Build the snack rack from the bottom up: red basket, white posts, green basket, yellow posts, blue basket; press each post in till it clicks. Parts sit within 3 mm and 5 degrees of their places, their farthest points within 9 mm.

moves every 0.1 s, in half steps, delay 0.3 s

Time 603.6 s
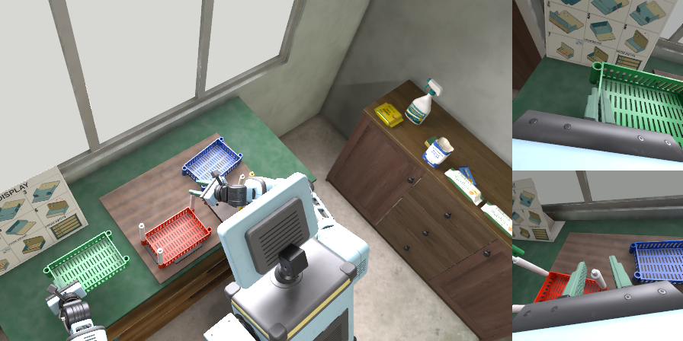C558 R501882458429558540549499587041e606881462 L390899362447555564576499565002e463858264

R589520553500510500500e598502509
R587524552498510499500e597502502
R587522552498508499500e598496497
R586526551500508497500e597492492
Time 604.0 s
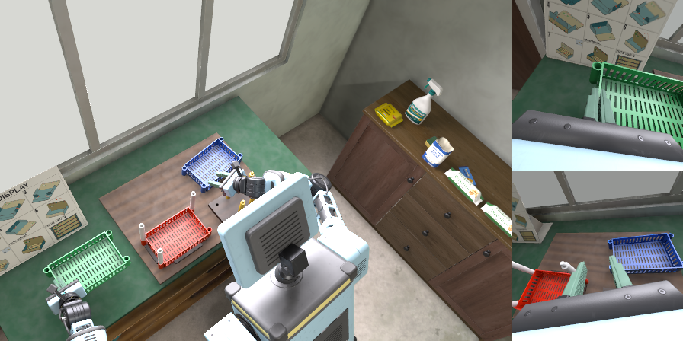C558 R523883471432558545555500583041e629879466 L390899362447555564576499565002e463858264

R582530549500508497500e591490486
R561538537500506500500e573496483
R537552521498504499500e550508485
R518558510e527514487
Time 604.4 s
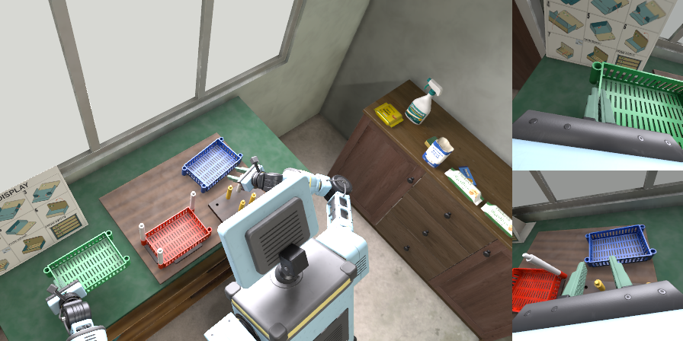C558 R542888482436559549561499580041e650878465 L390899362447555564576499565002e463857264

R506560505500502500500e515518489
R502550501
R500536500
R498518499
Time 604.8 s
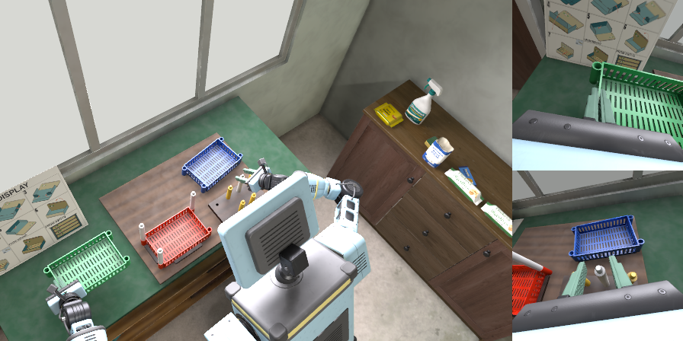C558 R547899485437560550562500579041e657879462 L390899362447555564576499565002e463857264

R498508499
hold
hold
hold
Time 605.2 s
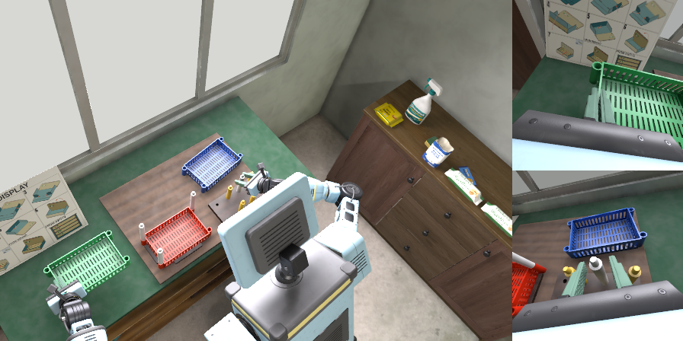C558 R547905485437560550562500578041e658882461 L390899362447555564576499565002e463857264

R500500500500500500460
R500500500500500500460
R500500500500500500465
hold
hold
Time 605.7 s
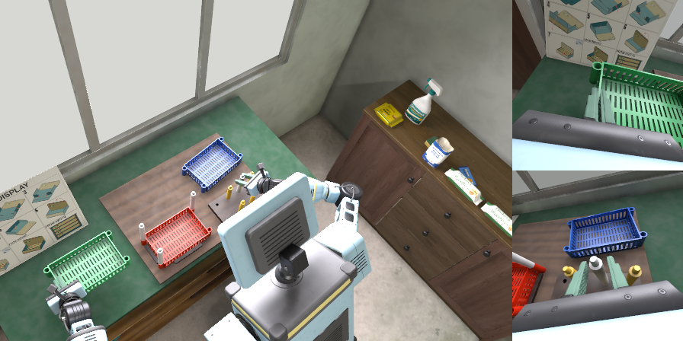C558 R547905485437560550562500578027e658882461 L390899362447555564576499565002e463857264

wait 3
R500486500
R500468500
R500446497
R498428496
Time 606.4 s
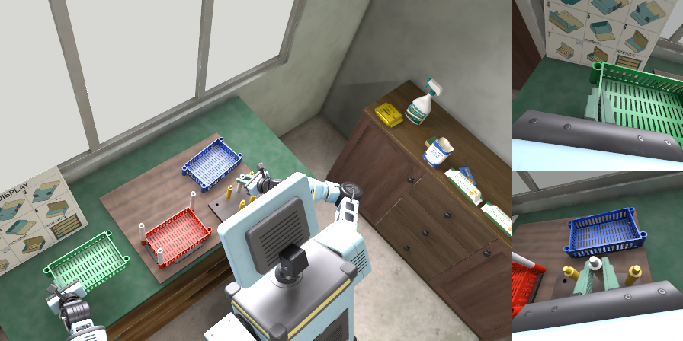C558 R547905485437560550562500578017e658883461 L390899362447555564576499565002e463857264

R494414489500498500500
R489408480500496500500e470464519
R484406473500496500500
R479412463500494500500
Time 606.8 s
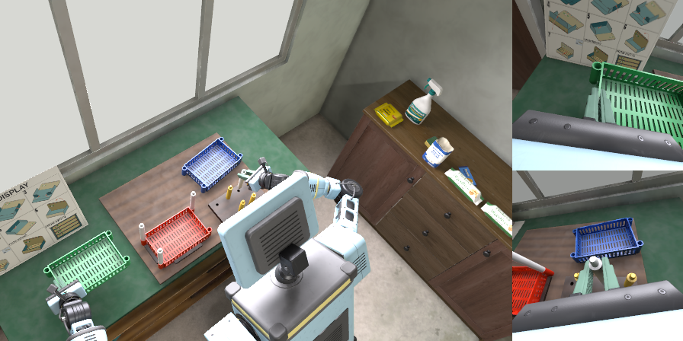C558 R547892485437560550562500578017e656879462 L390899362447555564576499565002e463857264

R468436446500492500500
R458462429500490500500
R453498420500488500500
R451524416500488500500e439514500
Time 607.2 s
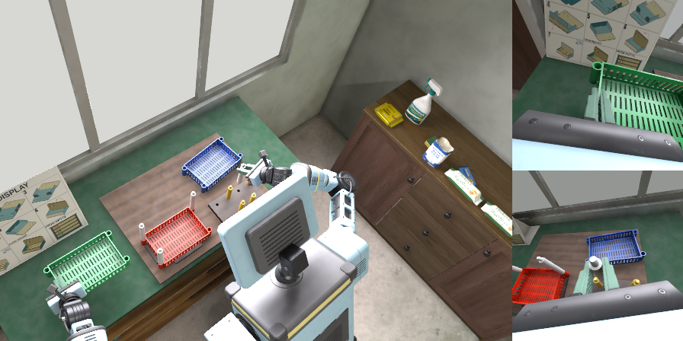C558 R543872477435560547559500581017e648872467 L390899362447555564576499565002e463857264

R453540417500488500500
R455544421500488500500
R455548421499488502500
R456548420499488502500
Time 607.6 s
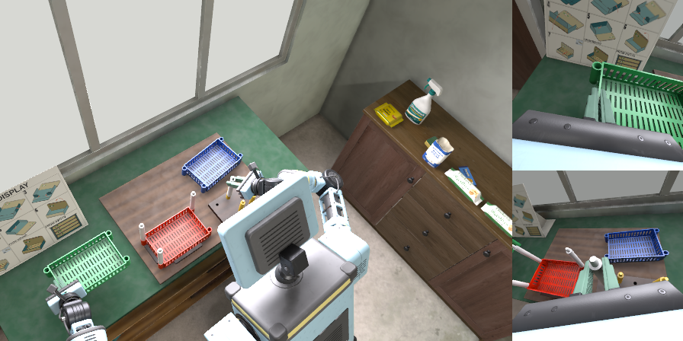C558 R531874457431560541551499586017e630874468 L390899362447555564576499565002e463857264

R458546424500488500500
R461542432500490500500e446524483
R472530450500492500500e462516486
R484518470e478512489
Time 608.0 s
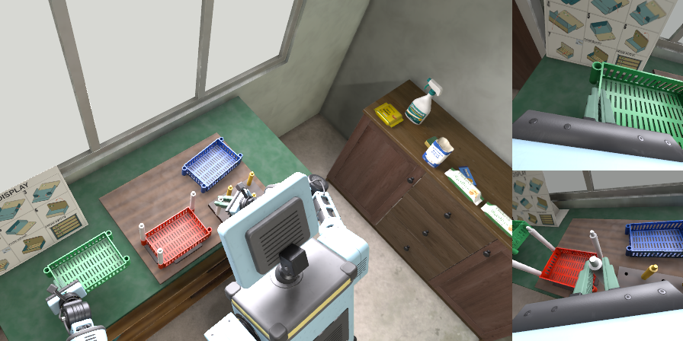C558 R522884442428560535544500590017e621881465 L390899362447555564576499565002e463857264

R493508486
R497504495
hold
hold
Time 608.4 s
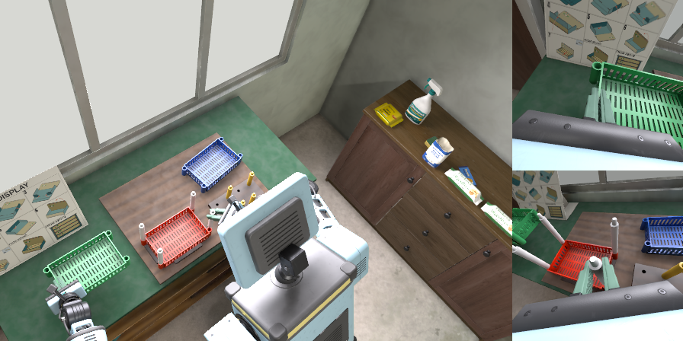C558 R517890432426560532539500592017e612885462 L390899362447555564576499565002e463857264

hold
R502510501500498500500
R503520500
R501522498
R500522500
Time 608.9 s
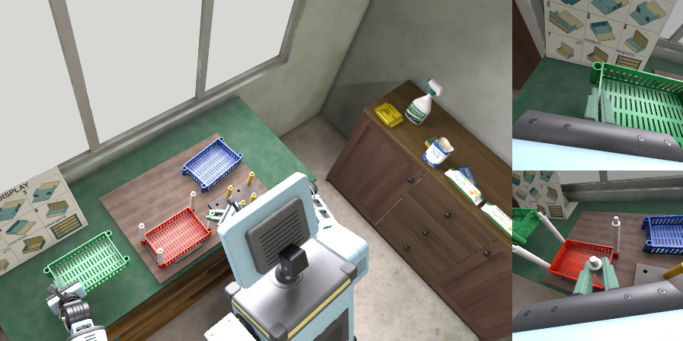C558 R516890432426559532539500592017e612886461 L390899362447555564576499565002e463857264

R500524500
R500524500
R499526502
R499530502
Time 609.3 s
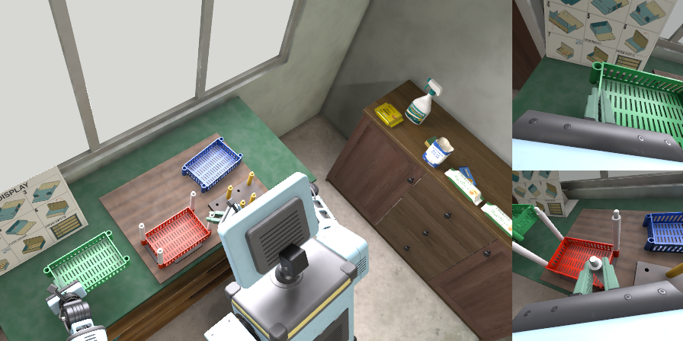C558 R516894432426560531539500592017e613888461 L390899362447555564576499565002e463857264

R499536502
R496542502
R496544502
hold
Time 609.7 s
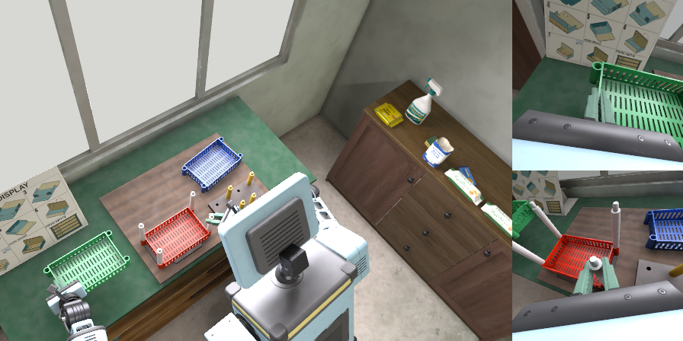C558 R516898432425559531538500592017e615890460 L390899362447555564576499565002e463857264

hold
hold
R497526503
R499510502
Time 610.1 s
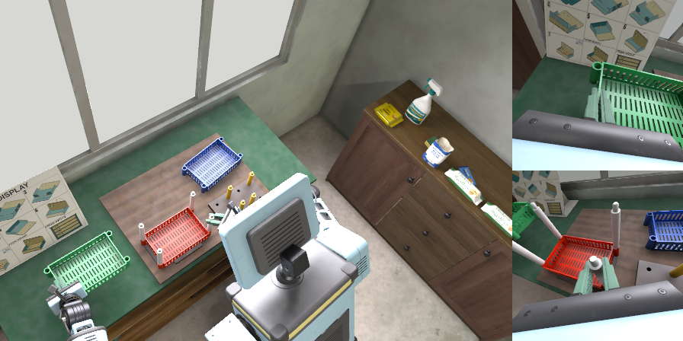C558 R516898432424557532539499592017e615891460 L391899361447555564576499565002e463857264

R500504500e498490506
R501502498498498496525
R503500500
R500498500498500499500
hold
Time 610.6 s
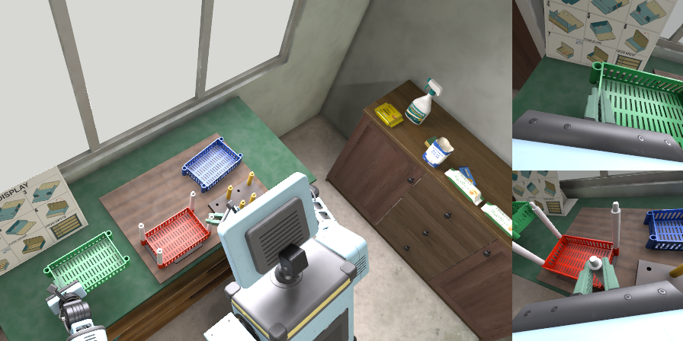C558 R516898432425558531539500592017e615890460 L390899362447555564576499565002e463858264

R500500500
hold
hold
hold
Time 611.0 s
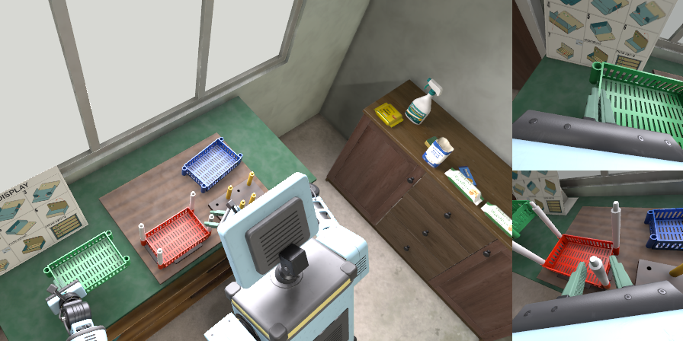C558 R516898432426559531538500592042e615889460 L390899362447555564576499565002e463857264

R500488500 L500484500
R500470500 L502464501
R503446500 L512442508
R509428505 L525424517
R527434524500504497500 L545418528
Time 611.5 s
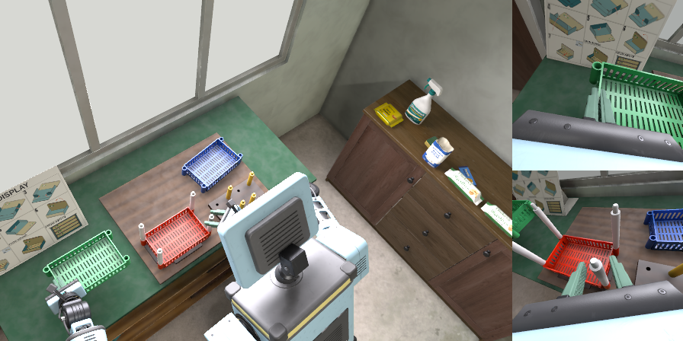C558 R516896432426559531538500592042e615889461 L390896362447555564576499565002e463857264

R550456543500508497500 L559424538
R567490558498508496500 L573438547
R574522561498508496500e604496514 L582452552
R572544560498508496500e612502505 L586472556
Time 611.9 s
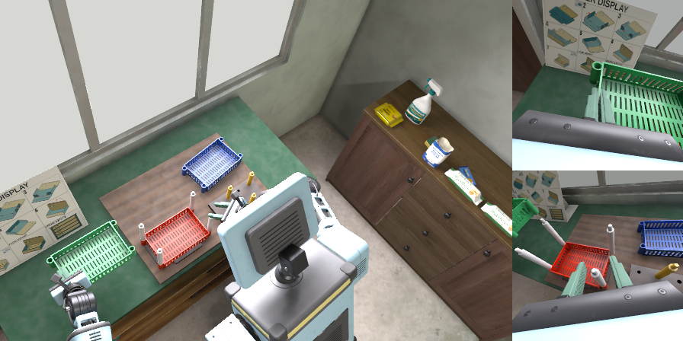C558 R521882435427560532540500592042e613882463 L397881366447555564576499565002e464855263

R569554557500510497500e613506495 L591488557e485494532
R567558558500510497500 L592498559e482494540
R562558554498508496500 L592500559e480498551
R547562538 L592506559e479502558
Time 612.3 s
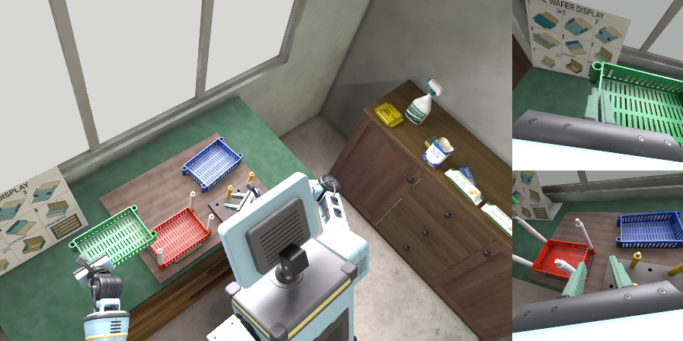C558 R537888449431563536546500589042e634880466 L416872378447555564576499565002e461854267

R526560522500504500500 L592502559
R511562509 L592504559
R503562503 L591504557
R500550500 L589502556
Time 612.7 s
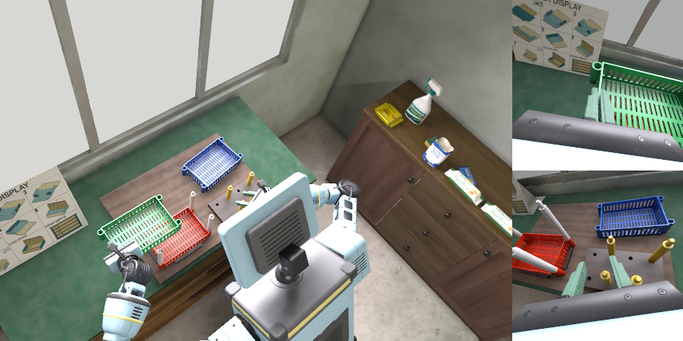C558 R548901458434564539550499587042e655881462 L436872391447555564576499565002e457853278

R500536500 L583502554
R500518500 L561502540e498498572
R500506500 L537502524e500494543
L518500510e501494520
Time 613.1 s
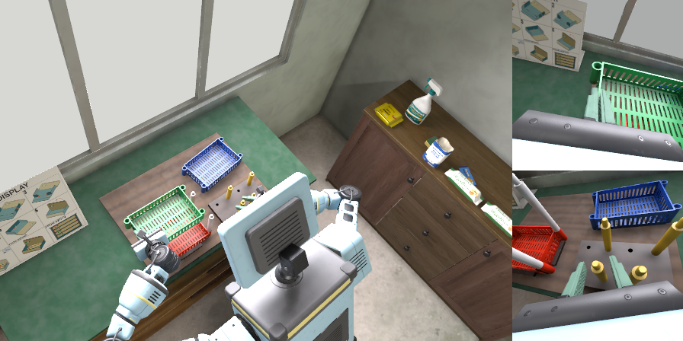C558 R549913459434564539551499586042e659885459 L456873403447556564576498565002e453854297

L507500504
R501502498
L500500500502500501500
R500500500
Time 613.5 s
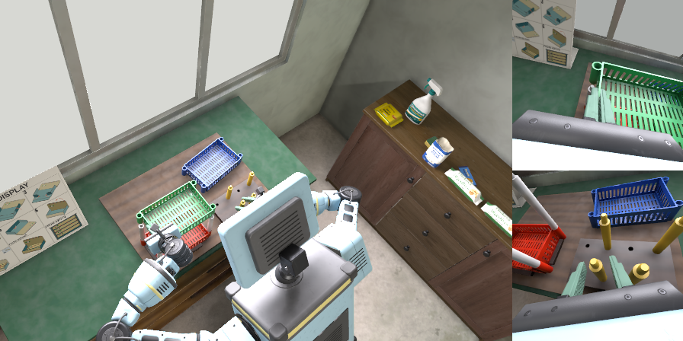C558 R549914459434564540551499586042e659886459 L464873408447556564576498565002e453853308

hold
hold
L501510498
L501518498
L501522498
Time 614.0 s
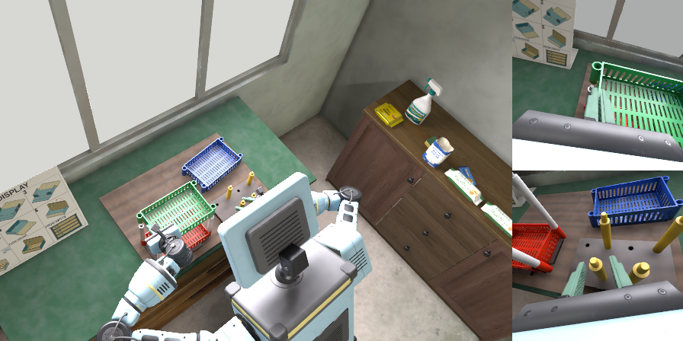C558 R549914459434564540551499586042e659886458 L464873408447555564576499565002e453854308

L501522498
L500520500
L500518500
L500520500
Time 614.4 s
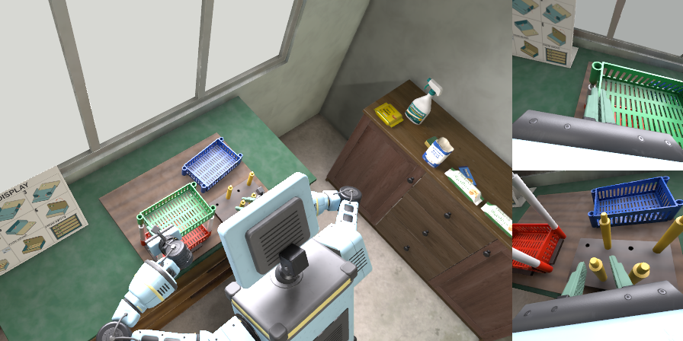C558 R549914459434564540551499586042e659886458 L464877408447555564576499565002e453856307

L500520500500500500500
L500520500499500502500
L500520500
L498516499499500502500
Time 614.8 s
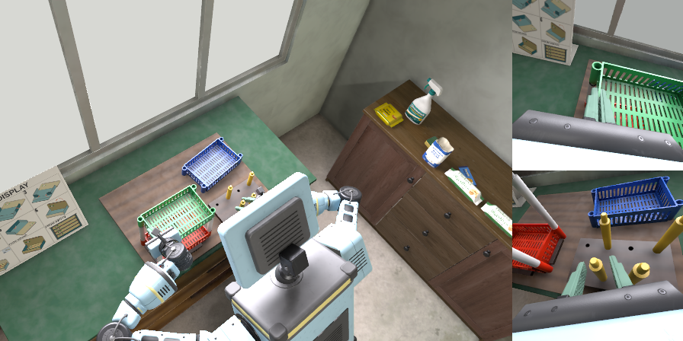C558 R549914459434564540551499586042e659886458 L464881408447555564576498564002e453858307

hold
hold
hold
hold
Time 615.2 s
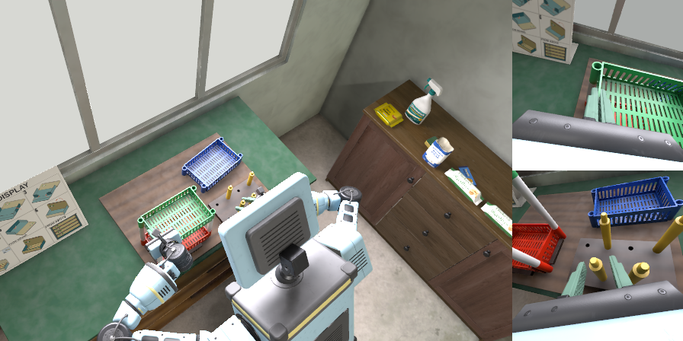C558 R549914459434564540551499586042e659886458 L464883408447555564576499565002e453858307

R499500502500500500460 L497506500500500500500
R499500502500500500460 L497500500500500500528
R500500500500500500460
R500498500 L500500500
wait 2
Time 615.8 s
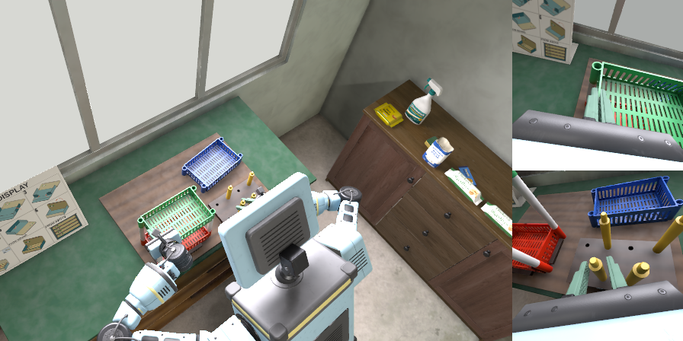C558 R549915459434564539551499586025e659886458 L464883408447555564576499564002e453858307

hold
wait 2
R500486500 L500486500
R498466499 L498472499
R495442496 L494452495501498498500
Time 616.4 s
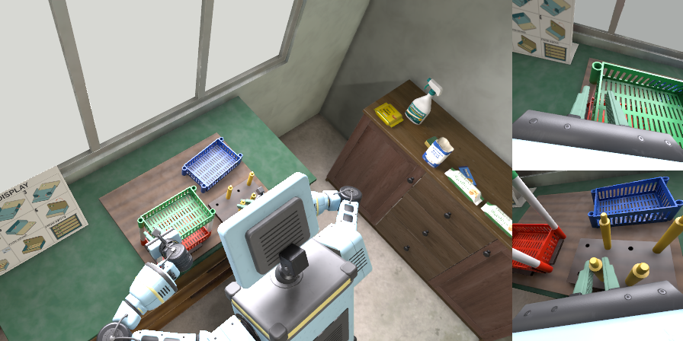C558 R549914459434564540551499586018e659886458 L464883408446555564576499565030e453858307

R488424492498498499500e470472522 L484442488500496500500
R472414484500496500500e447472528 L461462466500492500500
R456412475500494500500e423478528 L438488446498488499500
R447412467501492498500e408478524 L427504437498486499500
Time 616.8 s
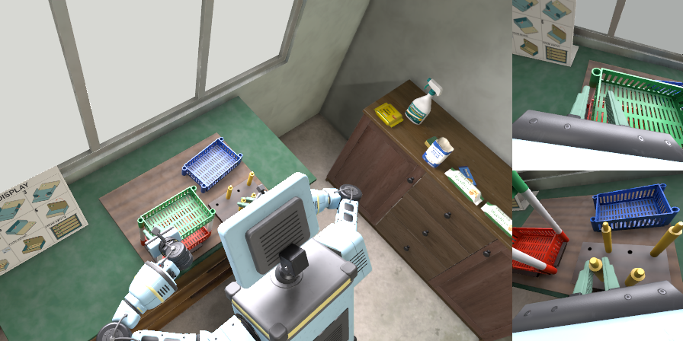C558 R549907459434564540551500586018e658884460 L463877407446555564576499565030e453856307

R444412467500492500500e404472520 L424510435500484500500
R445414468500494500500 L427514434498484499500
R445414468500494500500 L429514436498484499500
R444412467500492500500 L432510438500484500500
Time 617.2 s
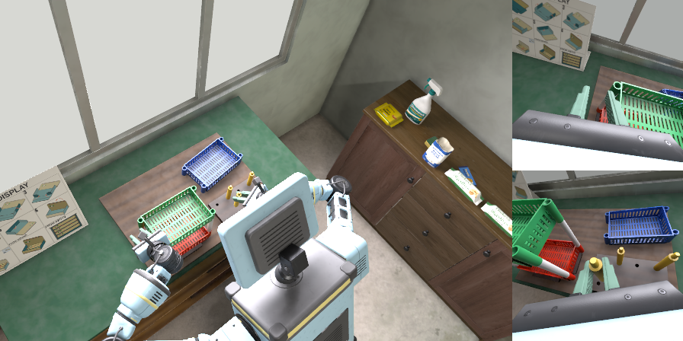C558 R540887454432564536547499588018e642878466 L452872397442556559570499571030e453853295

R442416466500492500500 L438510443498486499500
R438422462502492501500 L455508461498490499500
R430434458502492501500 L473506476
R419454453500490500500 L486502488499498502500
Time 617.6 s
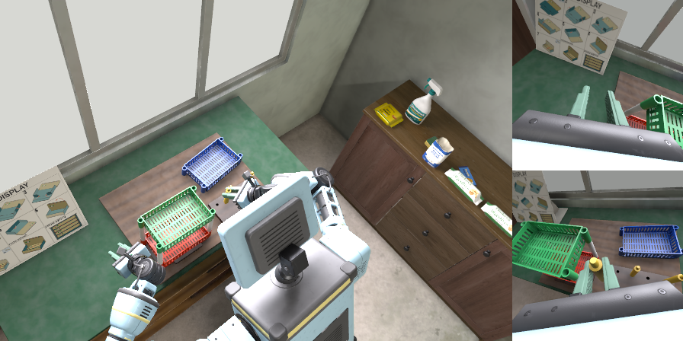C558 R526866446431564532541499591018e616867468 L434875381435557550560499580030e457855277

R410472448499488502500
R407486446500488503500
R408494444500488503500 L500500500
R407498443502486501500
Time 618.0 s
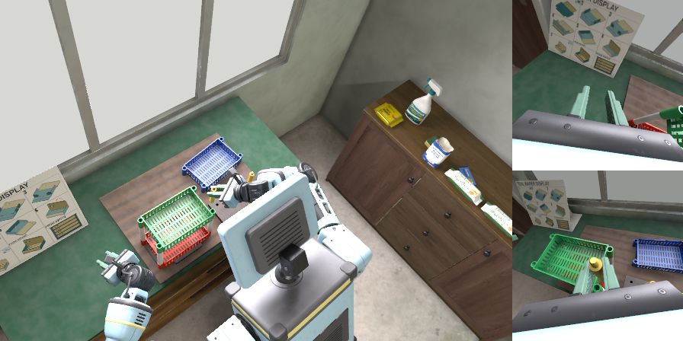C558 R512854437429565528536499593018e601860464 L429876377433557547558500582030e458855275

R407498443502486501500
R408500447499488502500
R416500451499490502500
R438500465500492503500
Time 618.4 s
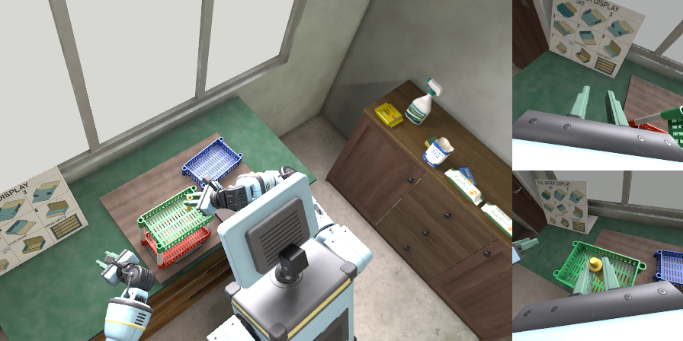C558 R491852425426564521527499596018e583856455 L429876377433557547557500582030e458855275

R463498479
R484500491500498500500
R493500496500498500500
hold
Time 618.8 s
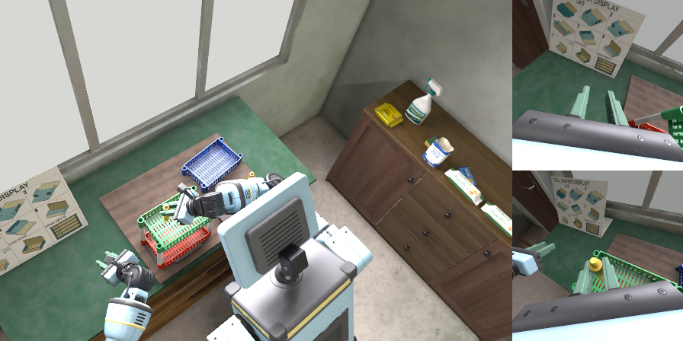C558 R473852414425564515519499598018e570853443 L428876376433557547557500582030e458855275

hold
hold
R489502504
R471506506
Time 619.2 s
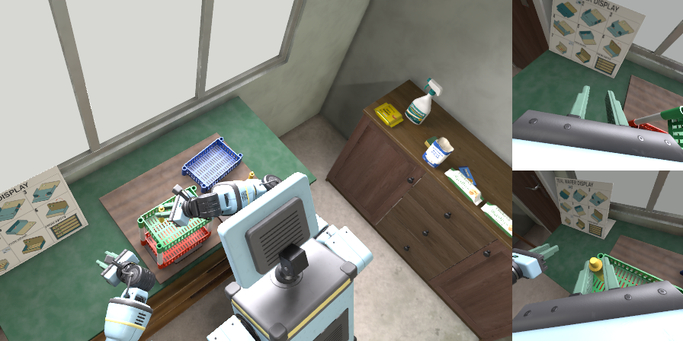C558 R471852413424564514518499598018e569853443 L429876377433557547557500582030e458855275

R445510508
R426514510
R424516511
R438516510502498501500
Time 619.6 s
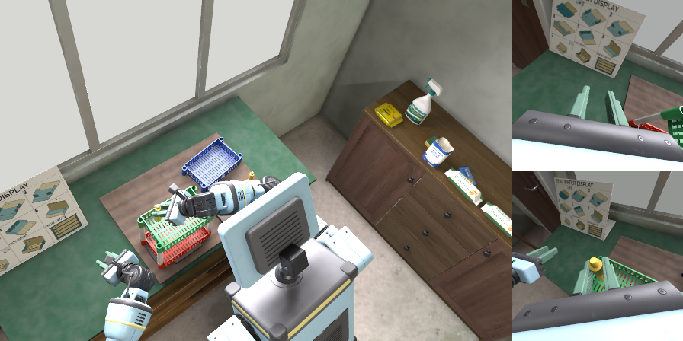C558 R467852414424564514518499598018e568852441 L429876377433557547557500582030e458855275

R462516507
R483518501
R494522500
R500522500
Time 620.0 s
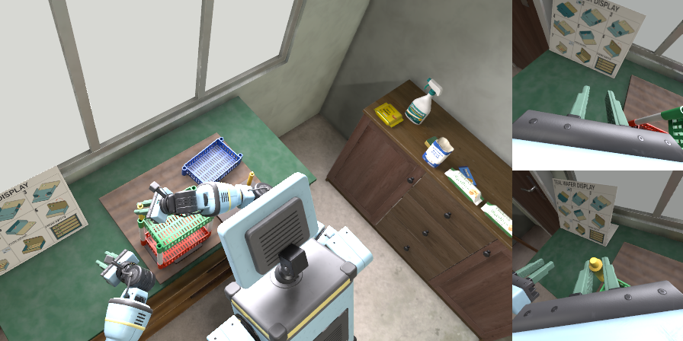C558 R452856416425564514517499599018e561851432 L428876377433557547557500582030e458855275

R500524500
R498526499
R496530499
R494532500499500502500
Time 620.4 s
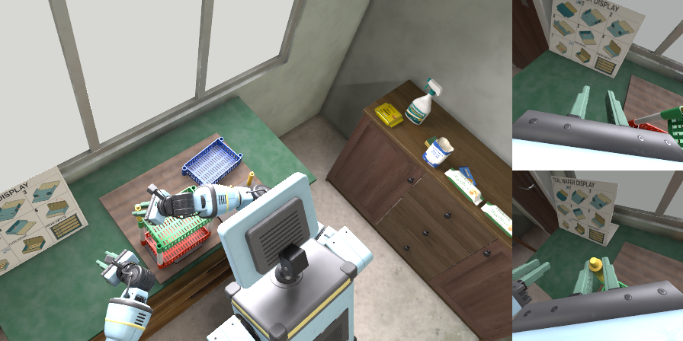C558 R451861416424564514517498599018e561853431 L429876377433557547557500582030e458855275

R496542502
R492550503
R490552502
hold
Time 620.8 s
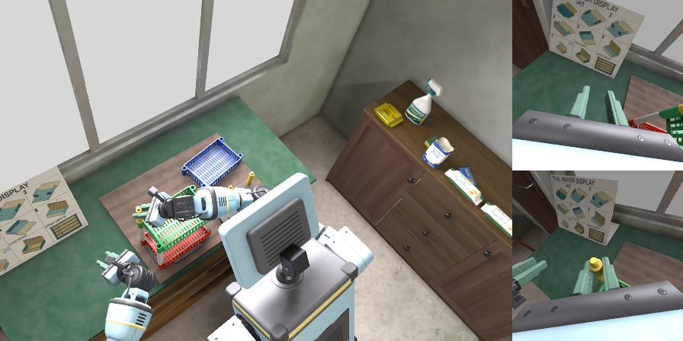C558 R451863416423563514517498599018e561855432 L429875376433557547557500582030e458855275

hold
hold
R493530502
R496512502
R496504499
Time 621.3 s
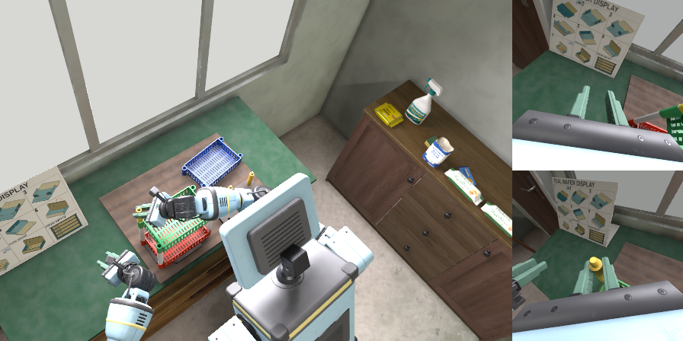C558 R451863416422561514517499599017e562856432 L429876376433557547557500582030e458855275

R498500499500500497524
hold
hold
hold
